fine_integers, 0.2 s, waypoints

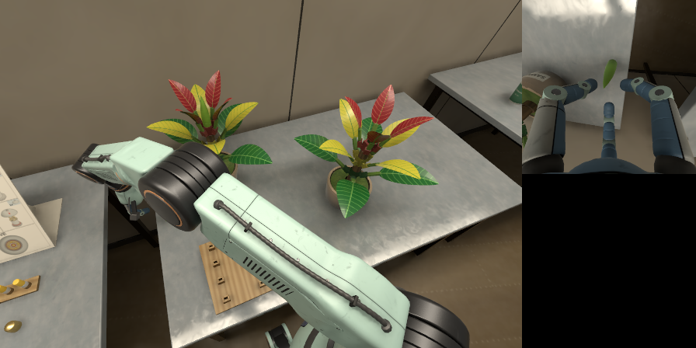R 539 377 127, 10 -17 -98, 50 86 -10, 40, tips 0 -28 147, 24 14 146, -24 14 146. Base. Head -20 53. Camera 41 184 811, 57 -21 -80, -34 -94 0
53878,37661,12689,7694,28901,-2101,3965,0,-2800,14671,2373,1367,14621,-2429,1410,14647,0,0,0,-3517,9213

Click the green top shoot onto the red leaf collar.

53534,36723,8689,7574,29006,-1829,3921,0,-2741,14669,2323,1329,14614,-2314,1360,14637,-12,-37,0,-3514,9214
